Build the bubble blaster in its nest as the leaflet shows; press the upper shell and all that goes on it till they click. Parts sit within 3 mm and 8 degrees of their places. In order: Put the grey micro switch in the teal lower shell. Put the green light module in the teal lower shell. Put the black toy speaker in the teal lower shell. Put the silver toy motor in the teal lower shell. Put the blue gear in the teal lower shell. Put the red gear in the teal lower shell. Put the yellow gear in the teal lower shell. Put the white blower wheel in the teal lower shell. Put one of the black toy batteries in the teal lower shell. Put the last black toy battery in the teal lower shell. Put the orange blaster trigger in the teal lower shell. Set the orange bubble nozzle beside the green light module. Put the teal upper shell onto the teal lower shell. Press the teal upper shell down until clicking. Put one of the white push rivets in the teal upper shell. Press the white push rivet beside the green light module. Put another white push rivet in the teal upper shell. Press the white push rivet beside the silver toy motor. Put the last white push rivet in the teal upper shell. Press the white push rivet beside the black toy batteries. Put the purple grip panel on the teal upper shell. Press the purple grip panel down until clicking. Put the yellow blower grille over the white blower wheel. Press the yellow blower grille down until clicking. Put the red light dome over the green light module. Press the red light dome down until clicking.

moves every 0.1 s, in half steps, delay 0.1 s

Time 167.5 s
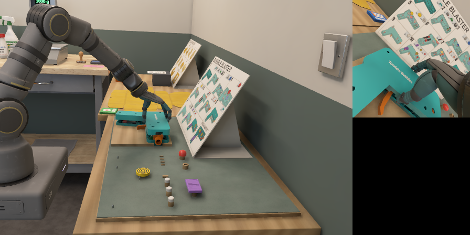C518 R487594536507600504599493514071t512499604i520584606m505582605e420511471

R500514498
R500512498
Rt502527499i500490502
R501506498
hold
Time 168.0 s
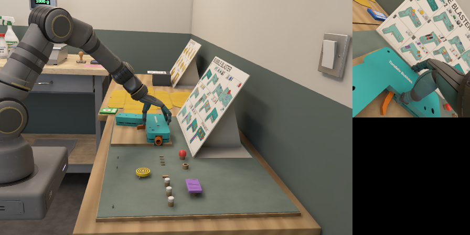C518 R487597537507600504599493514071t512499604i520584606m505582605e421512472

R501502498
hold
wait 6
R500498498500502500500
hold
hold
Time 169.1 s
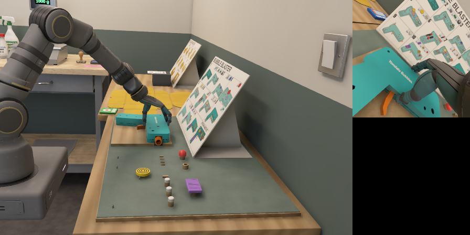C518 R487597536507600504599493514071t513499604i520584606m505582605e421512472

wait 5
R501500498t501513501i499495501m500492500
Rt499500500i500499500m500499500
Rt500499500i500501500m500501500
Rt500499500i500502499m500502500
Rt500499500m500502500
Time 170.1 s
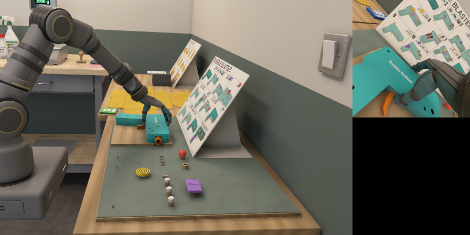C518 R487597536507600504599493513075t512497604i520585606m505584605e421512472

Rt500498500i500501500m500503500
Rt500494499i500502500m500505500
Ri500502499m500503500
hold
hold
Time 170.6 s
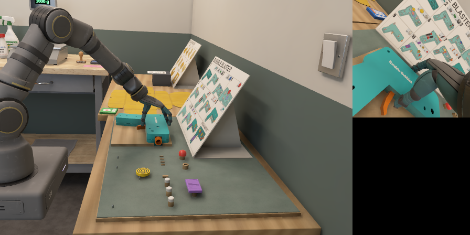C518 R487597536507600504599493513081t512491603i520586605m505588605e421512472

Ri500503499
hold
Ri501504499
Ri500502499
hold
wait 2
